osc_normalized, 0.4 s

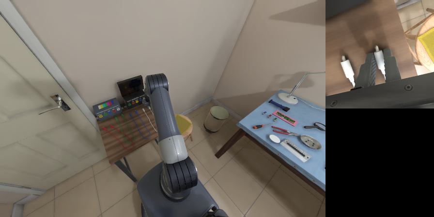R 661 -162 14, 26 -2 -97, -7 -100 0, 16. Base. Camera 8 110 743, 57 -37 -73, -54 -84 0

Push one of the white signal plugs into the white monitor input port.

[-0.001, -0.001, 0.011, 0.000, 0.000, 0.000, 0.61, 0.000, 0.000, 0.000]
